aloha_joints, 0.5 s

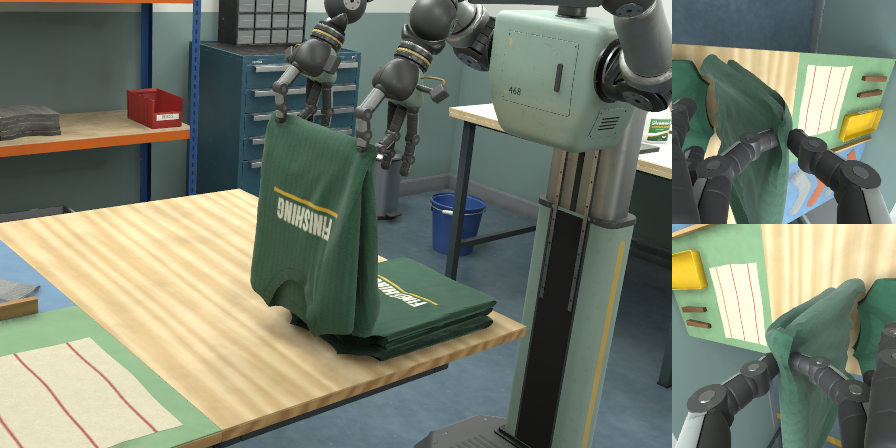R joints 127 2 -128 67 -56 21 -24, 749 -40 401, 49 2 -87, -87 -4 -49, 3, tips 0 -11 144, 23 86 142, 0 10 146, -23 78 145. L joints 126 23 -121 77 -64 10 -31, 740 187 402, 50 3 -87, 87 5 50, 2, tips 0 10 144, 23 -78 145, 0 -9 146, -23 -78 145. Torso joints 782. Base. Camera 1627 1265 733, -58 -75 -32, -80 59 8
[2.197, 0.395, -2.118, 1.350, -1.115, 0.182, -0.546, 0.01, 0.000, 0.010, 0.144, 0.023, -0.078, 0.145, 0.000, -0.009, 0.146, -0.023, -0.078, 0.145, 2.209, 0.040, -2.228, 1.164, -0.979, 0.359, -0.416, 0.03, 0.000, -0.011, 0.144, 0.023, 0.086, 0.142, 0.000, 0.010, 0.146, -0.023, 0.078, 0.145, 0.782, 0.000, 0.000, 0.000]

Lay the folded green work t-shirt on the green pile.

[2.194, 0.445, -2.102, 1.461, -1.110, 0.128, -0.491, 0.00, 0.000, -0.007, 0.135, 0.023, -0.077, 0.145, 0.000, 0.019, 0.130, -0.023, -0.078, 0.145, 2.214, 0.093, -2.203, 1.296, -0.974, 0.275, -0.360, 0.00, 0.000, 0.007, 0.135, 0.023, 0.088, 0.140, 0.000, -0.019, 0.130, -0.023, 0.078, 0.145, 0.782, 0.000, 0.000, 0.000]
